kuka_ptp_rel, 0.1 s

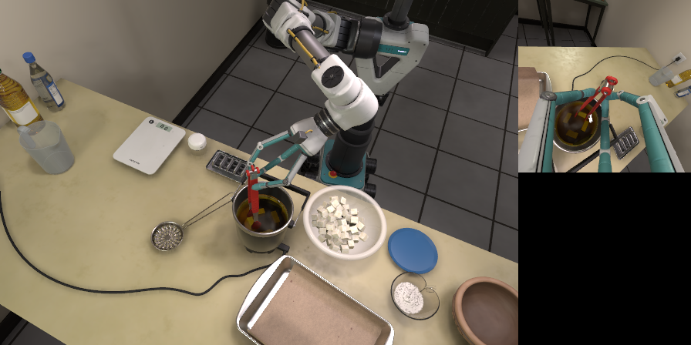R joints 136 26 -120 64 -104 96 -5, 744 -346 305, 38 -66 -65, -87 -49 -1, 10, tips 0 -26 198, 4 2 198, -3 3 199. Torso joints 280. Base. Camera 1233 -253 1040, -57 -9 -82, -20 98 3

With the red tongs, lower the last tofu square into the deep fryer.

PTP_REL {A1 0.09, A2 -0.06, A3 0.05, A4 -0.23, A5 0.02, A6 0.07, A7 -0.24}
GRIP(24.9)
